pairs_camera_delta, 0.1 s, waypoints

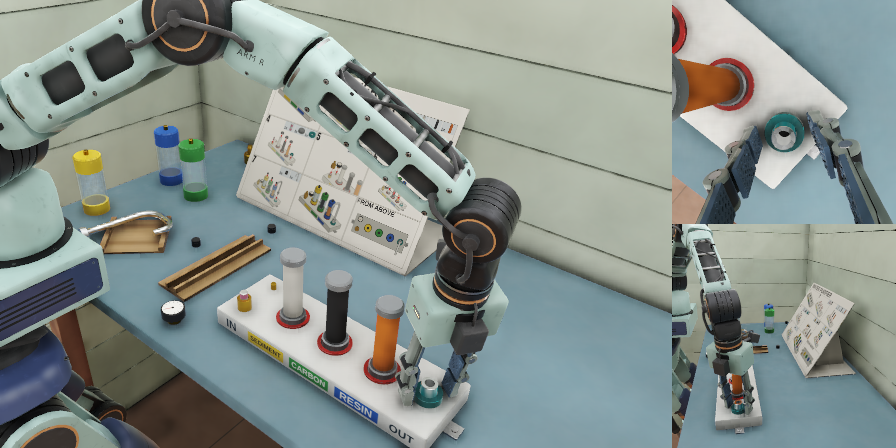R 123 211 766, -9 77 64, 96 -11 26, 51. Base. Camera 1471, 4 -85 -52

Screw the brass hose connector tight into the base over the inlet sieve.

position x=+1 y=-26 z=-16 rotation rx=-0.4 ry=+0.8 rz=+0.1 grip=+1 | base forward=+0 left=+0 turn_left=+0.0
